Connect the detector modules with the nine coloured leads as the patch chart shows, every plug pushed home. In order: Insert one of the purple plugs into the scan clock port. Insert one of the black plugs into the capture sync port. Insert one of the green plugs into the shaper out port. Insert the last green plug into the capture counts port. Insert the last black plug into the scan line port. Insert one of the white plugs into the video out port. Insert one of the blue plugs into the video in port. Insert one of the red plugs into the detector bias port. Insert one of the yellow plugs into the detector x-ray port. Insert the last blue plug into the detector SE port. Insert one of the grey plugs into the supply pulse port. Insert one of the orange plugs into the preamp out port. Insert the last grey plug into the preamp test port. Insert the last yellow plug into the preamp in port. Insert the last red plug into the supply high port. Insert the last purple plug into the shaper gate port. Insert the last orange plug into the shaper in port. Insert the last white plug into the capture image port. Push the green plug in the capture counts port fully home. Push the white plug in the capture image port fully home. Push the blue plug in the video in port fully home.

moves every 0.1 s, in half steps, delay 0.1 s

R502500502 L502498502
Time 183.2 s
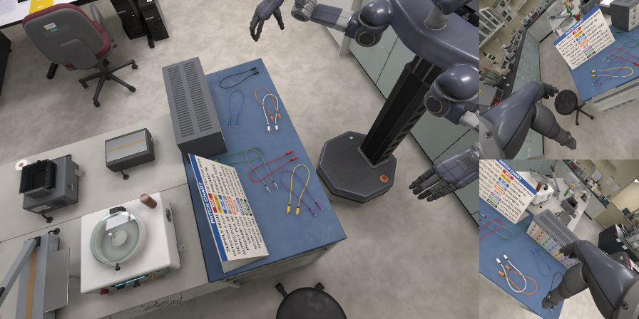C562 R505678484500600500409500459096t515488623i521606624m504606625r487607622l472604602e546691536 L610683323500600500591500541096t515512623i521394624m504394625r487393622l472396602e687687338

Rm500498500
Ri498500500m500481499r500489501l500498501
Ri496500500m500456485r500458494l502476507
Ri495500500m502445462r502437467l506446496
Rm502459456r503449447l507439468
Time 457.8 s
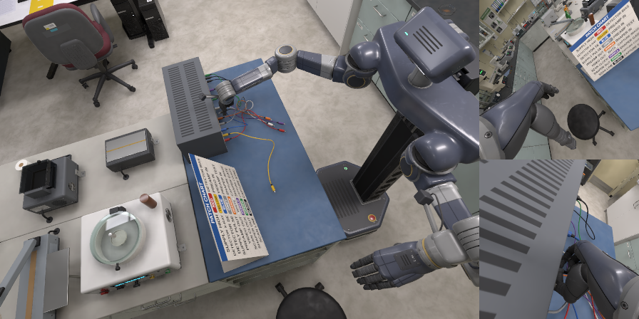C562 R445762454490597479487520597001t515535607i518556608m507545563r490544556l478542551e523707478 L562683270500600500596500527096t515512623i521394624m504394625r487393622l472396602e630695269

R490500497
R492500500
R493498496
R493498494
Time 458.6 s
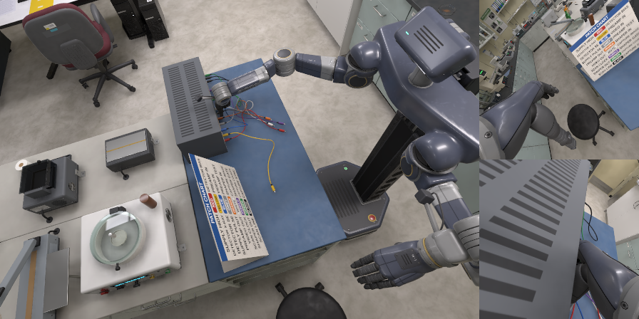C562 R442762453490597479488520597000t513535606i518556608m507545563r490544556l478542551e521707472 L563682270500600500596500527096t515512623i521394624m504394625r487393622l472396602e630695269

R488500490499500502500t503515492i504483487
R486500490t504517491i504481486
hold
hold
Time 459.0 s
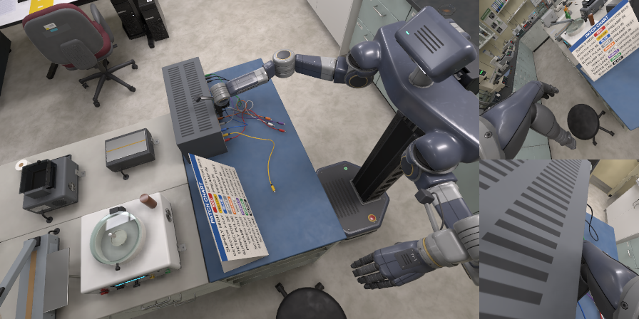C562 R440762453490597479489520597000t510537605i519556608m507545563r490544556l478542551e520707470 L563682270500600500596500527096t515512623i521394624m504394625r487393622l472396602e630695269

R493498490t507515492
hold
hold
R500498494
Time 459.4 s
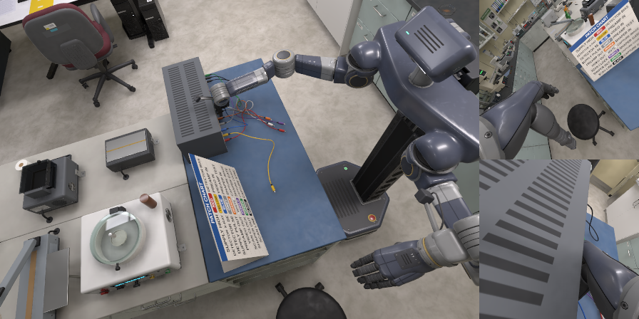C562 R440762453490597479489520597000t510537605i519556609m507545563r490544556l478542551e520707470 L562682270500600500596500527096t515512623i521394624m504394625r487393622l472396602e630695269

R510498501
R512500503
R510500503
hold
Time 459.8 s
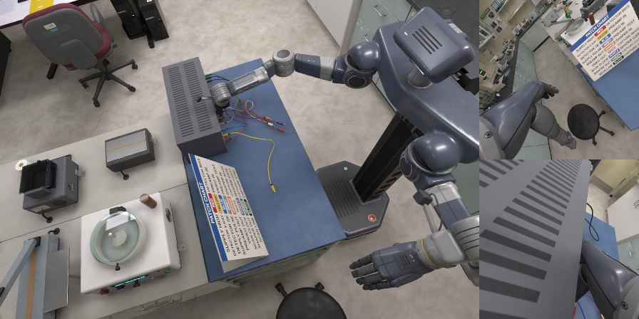C562 R441762453489597479488520597000t512536605i519556608m507545563r490544556l478542551e521707472 L562683270500600500596500527096t515512623i521394624m504394625r487393622l472396602e630695269

Rt505514493i503483487
Rt505516492i504482486
hold
R508498502
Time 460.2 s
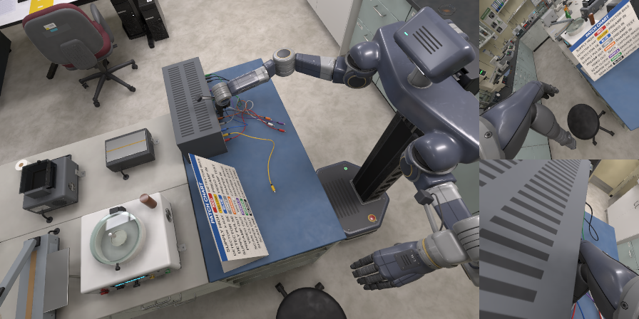C562 R441762453490597479488520597000t513536606i519556608m507545563r490544556l478542551e521707473 L562683270500600500596500527096t515512623i521394624m504394625r487393622l472396602e630695269

R513498504i504482485
R521498506
R526498510t504512495i503485489m500500499e510496524
R534500512499498502500t504507497i502489492r499500499l500500499
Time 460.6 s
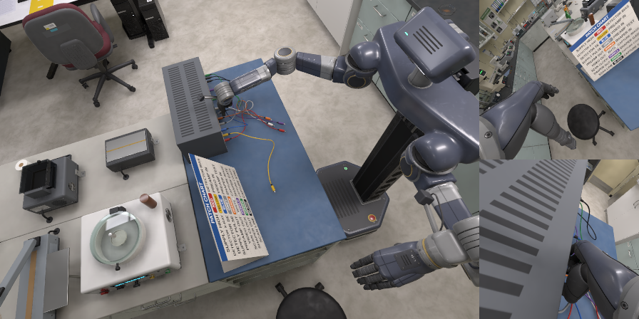C562 R445762454489597479488520597000t512536606i519555608m507545563r490544556l478542551e522708476 L562683270500600500596500527096t515512623i521394624m504394625r487393622l472396602e630695269

R544500514498494506500t504506498i502490493
R555500518497488512500
R559498519496484515500t503508497l501500500
R549498516496486513500t503510495m500500501e550510560
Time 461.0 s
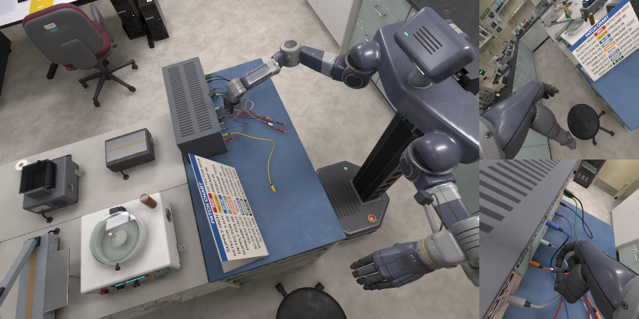C562 R455762457484596477480520596000t513535606i524554607m507545562r489544555l478542550e529709488 L562683270500600500596500527096t515512623i521394624m504394625r487393622l472396602e630695269

R535498510497490510500t504512494i497491493e537506539
R517500505t504510495i496492494e518504518
R504500501498498501500t504507498i497493496e503502503
Rt504506498i501490493e498496499
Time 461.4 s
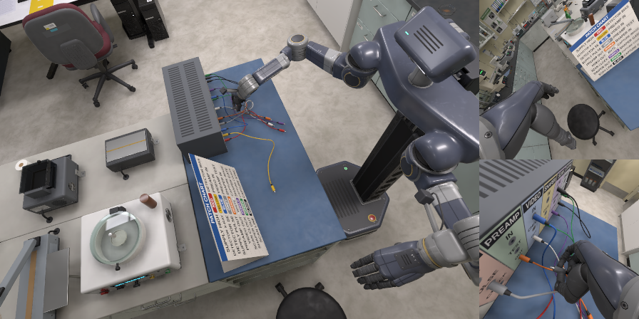C562 R460762458480594474473520594000t513536606i518556608m507545563r489544555l478542550e537711497 L562682270500600500596500527096t515512623i521394624m504394625r487393622l472396602e630695269

hold
Rt503507497
hold
hold
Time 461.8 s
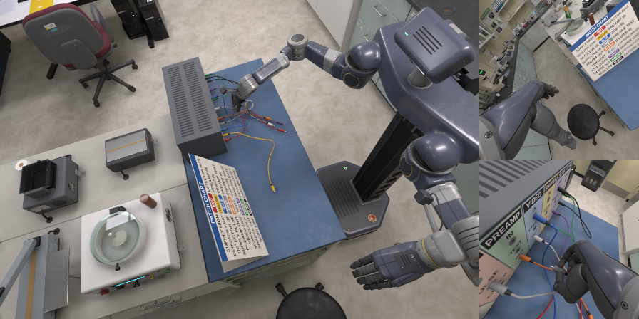C562 R460762458480594473473521594001t514535606i519556608m507545563r489544555l478542550e538710497 L562683270500600500596500527096t515512623i521394624m504394625r487393622l472396602e630695269

R510500503
R521500506500498500500
R542502514502496501500
R564502522502494501500
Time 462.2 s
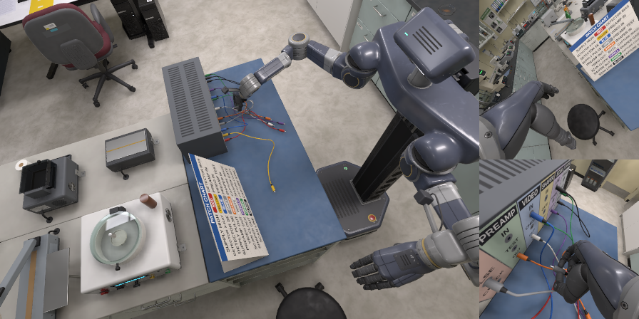C562 R463762459480594473472520594001t514535606i519556608m507545563r489544555l478542550e539711499 L562683270500600500596500527096t515512623i521394624m504394625r487393622l472396602e630695269

R584504528502492501500e564508547
R597506534502488501500e579502551
R592510534506478502500t502510496i503488492e588500550
R579514531508468502500t502512495i503486491e590500542
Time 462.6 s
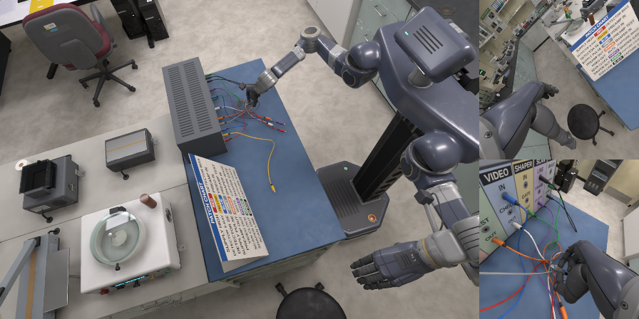C562 R482763465481595474464518592001t514535606i519556608m507545563r489544555l478542550e553712509 L562683270500600500596500527096t515512623i521394624m504394625r487393622l472396602e630695269

R551518525510454503500t502513494i503485489e584500532
R523524521512442508500t503515493i504483488e578496524
R511530520512438510500t504517492i504482486e578498520
R511534520511440512500t505517491e573500512
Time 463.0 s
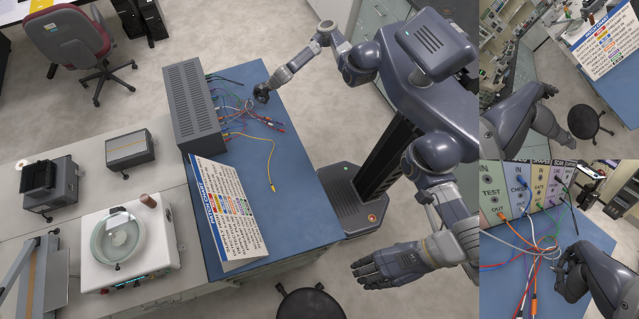C562 R491768471487596476432508573000t513535606i519555608m507545563r489544555l478542550e572712517 L562683270500600500596500527096t515512623i521394624m504394625r487393622l472396602e630695269

R516540517507454510500i504482485e566506508
R521546514504470507500
R514544508503484505500
R506538500
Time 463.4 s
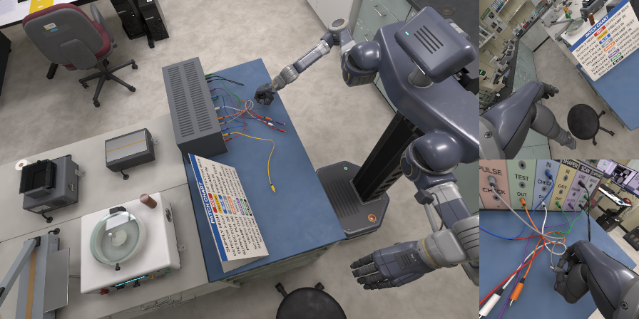C562 R495778474488597478413500549000t513535606i519555608m507545563r489544555l478542550e586713519 L562683270500600500596500527096t515512623i521394624m504394625r487393622l472396602e630695269

R501530496t504513495i503485489m500500499
R501520498t503508497i502489492
R500508500t503507498i502490493
Rt505510496i501492495
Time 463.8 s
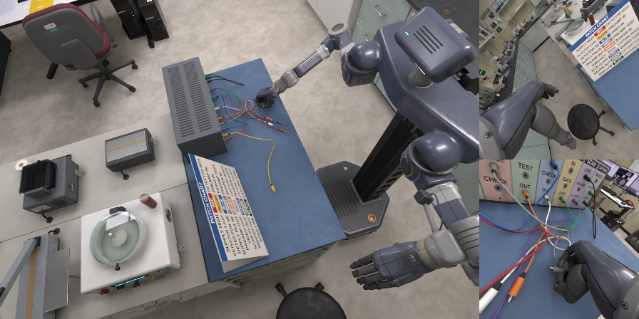C562 R495783474487597478412499548000t513535606i520555608m507545562r489544555l478542550e588718518 L562683270500600500596500527096t515512623i521394624m504394625r487393622l472396602e630695269

Rt505512494i501490494
Rt505514493i501488493m500500501
Rt504516492i501486491
R502502501t504516491r500500501l500500501
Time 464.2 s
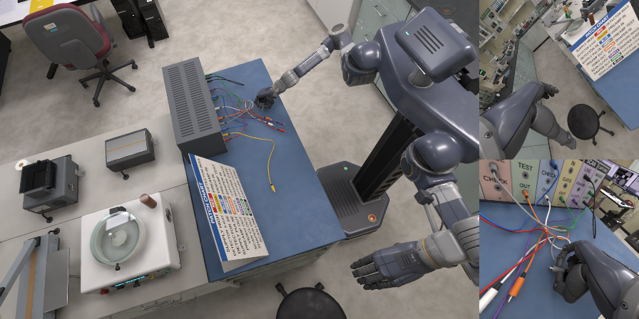C562 R495783473487597478412499548000t515535606i522555608m507545562r489544555l478542550e588718518 L562683270500600500596500527096t515512623i521394624m504394625r487393622l472396602e630695269

Rt504511495i500490493m500499503r500498502l501499502
Rt503500500i499502498m500498507r501496504l501499503
Rt502492500i498511499m499500508r500499506l501498507
Rt502493499i498512500m500500506r500499505l501498504
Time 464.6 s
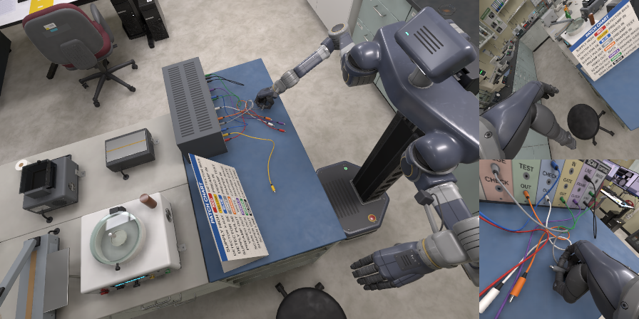C562 R495783473487597478412499548001t516534606i519557607m507543568r490541558l478541553e588719517 L562683270500600500596500527096t515512623i521394624m504394625r487393622l472396602e630695269

Rt501492500i497512501m500500505l500499503
Ri498509501r500500502l500500502
Rt500498501r500500502l500500502
R501500502t500502500i499500501r500500503l501499503
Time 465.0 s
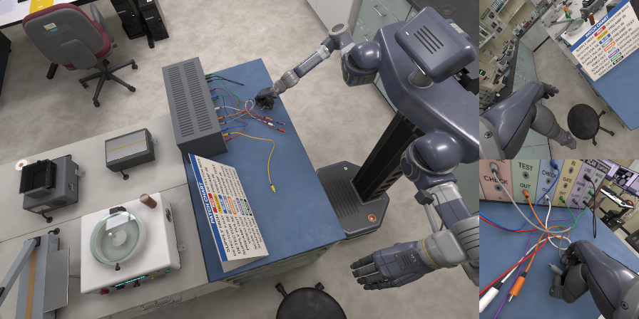C562 R495783473487597478412499548016t517526606i517569607m506543574r490541563l478540558e588719517 L562683270500600500596500527096t515512623i521394624m504394625r487393622l472396602e630695269

R503488505t500505499i500496500l501499501
R504474507t500502500i500498501l500500501
R507454510t500503499i500497499e504456507
R509440513t501509497i502492497m500500497r500500498l500501498
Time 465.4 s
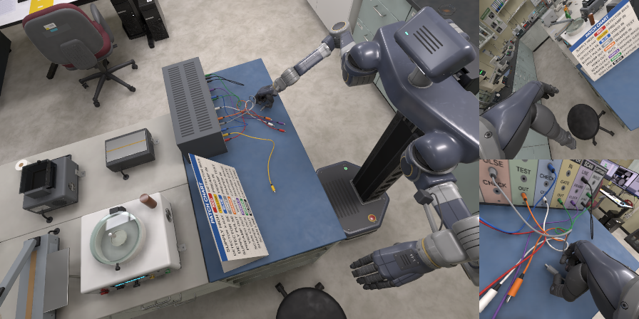C562 R495780474487597478413500548012t517529606i517567607m506544574r490540565l479539559e588717518 L562683270500600500596500527096t515512623i521394624m504394625r487393622l472396602e630695269

R507446510t500499500i500498500m499500500r500500501l501500500
R506464508t501503499i501494499m500500499r500500499l501500498
R505484505t500494502i499503502m500500502r500500502l500500501
Rr500500501l500500501
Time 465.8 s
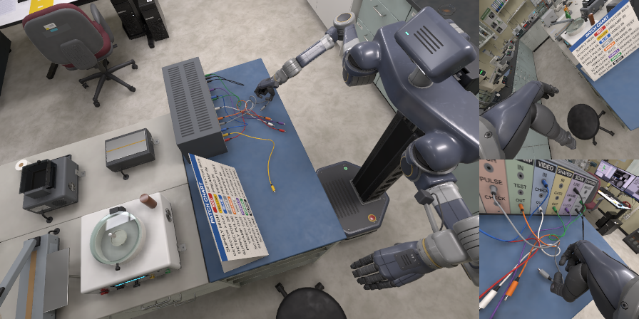C562 R496770477487597478412500548005t518532605i518562606m506543573r490540565l479539558e591707519 L562683270500600500596500527096t515512623i521394624m504394625r487393622l472396602e630695269

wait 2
R502498501
hold
R502498501500504500500
R502500499500512500500
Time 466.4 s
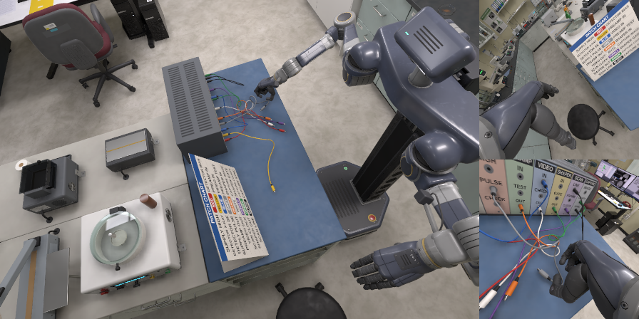C562 R497770477487597478412500548011t518528606i518565608m506543574r490540566l479539560e591707519 L562683270500600500596500527096t515512623i521394624m504394625r487393622l472396602e630695269

R503500497500520500500
R503500497500526500500e476516497
R504500495500528500500
R504500495500524500500
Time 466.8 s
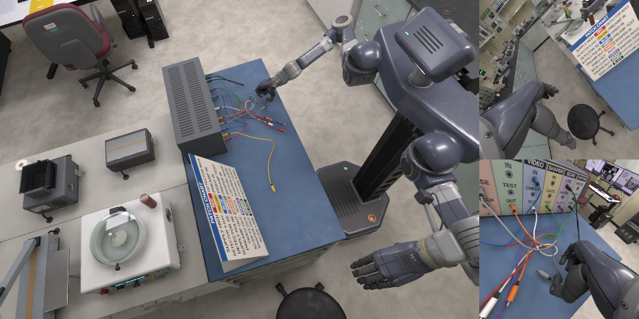C562 R497770476485597480420500560011t518528606i518565608m506543574r490540566l479539560e588710519 L562683270500600500596500527096t515512623i521394624m504394625r487393622l472396602e630695269

R502500499500516500500
hold
hold
R499514496500498500500
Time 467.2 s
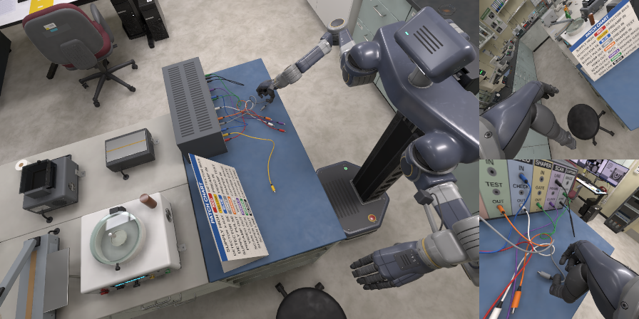C562 R497770475482597482428500570011t518528606i518565608m506543574r490540566l479539560e585713518 L562683270500600500596500527096t515512623i521394624m504394625r487393622l472396602e630695269

R498532493
R496544491500498500500e489524495
R495548488e487526494
R496542491500498500500
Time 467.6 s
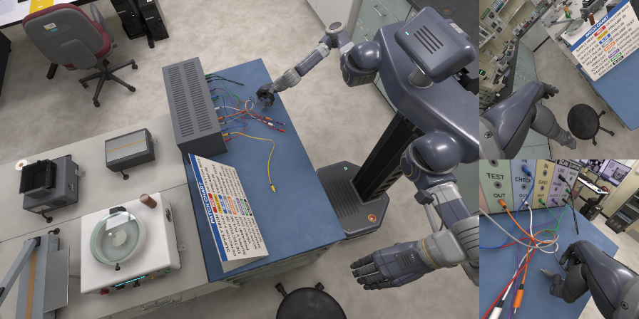C562 R496776474482597481427500569011t518528606i518565608m506543574r490540566l479539560e583716518 L562683270500600500596500527096t515512623i521394624m504394625r487393622l472396602e630695269

R498532493
R499522498
R500514500
hold
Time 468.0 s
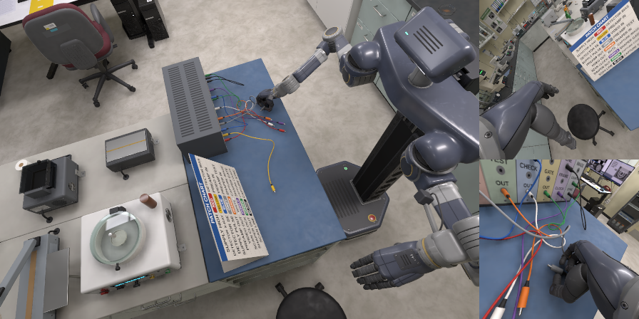C562 R495784472483597481427500568011t518528606i518565608m506543574r490540566l479539560e581721516 L562683270500600500596500527096t515512623i521394624m504394625r487393622l472396602e630695269

hold
Rt499504501i500496501
hold
Ri501495500
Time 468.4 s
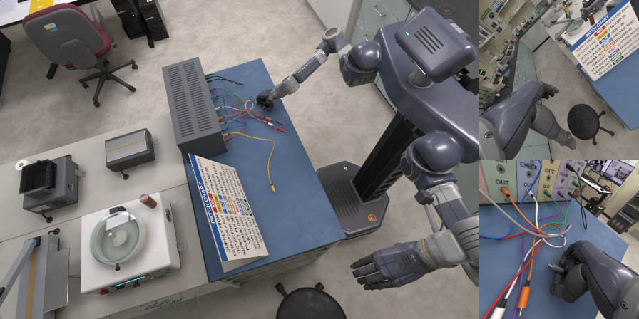C562 R495784472483597481427500568009t518529606i518564608m506543574r490540566l479539560e581722516 L562683270500600500596500527096t515512623i521394624m504394625r487393622l472396602e630695269

Rt500503500i501495500
Ri501495500
Rt500502500i500495500
Ri500495500
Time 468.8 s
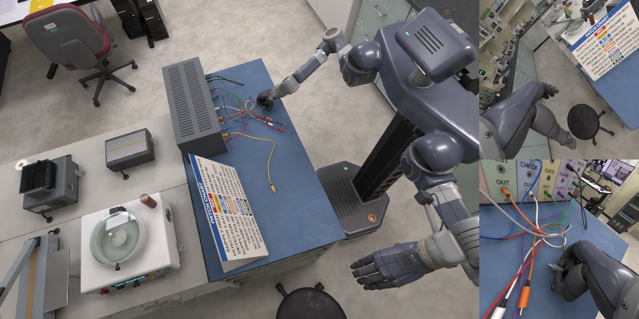C562 R495784472483597481427500568003t518533606i519558608m506543574r490540566l479539560e581722516 L562683270500600500596500527096t515512623i521394624m504394625r487393622l472396602e630695269

Rt501505498i501495497m500500499r500500499l500500499
R504504501t501512494i502490493m500500497r500500497l500500497
Rt502517490i503485489l501500497
Ri503486491m500500497r500500497
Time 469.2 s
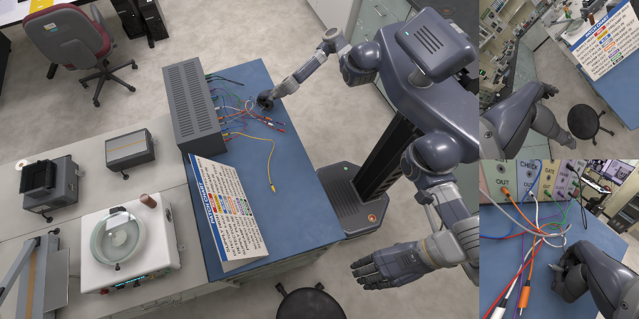C562 R495784472483597481427500568000t518534605i519556607m506544572r490540564l478539558e581722516 L562683270500600500596500527096t515512623i521394624m504394625r487393622l472396602e630695269

Rt502517491i503484491m500500497r500500497l501501498
Rm500500497l501500498
Rm500500497r500500497l500500498
Rm500500497r500500497l500500498
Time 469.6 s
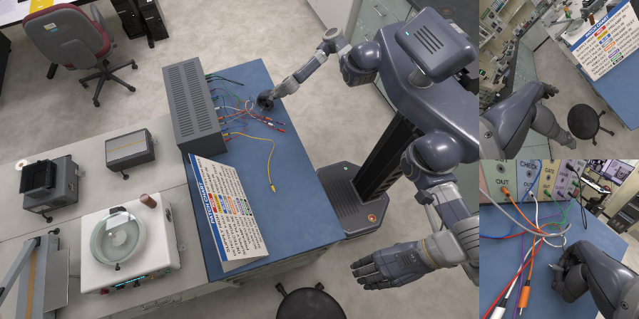C562 R495784472482597481427500568000t518535605i519555607m506544568r490540561l479540555e581722516 L562683270500600500596500527096t515512623i521394624m504394625r487393622l472396602e630695269

R501500502
R501492502m500500497r500501497l500501498
R501478502
R496454499498502499500t501513493i502488492m500500497r500501498l500501498e490474506
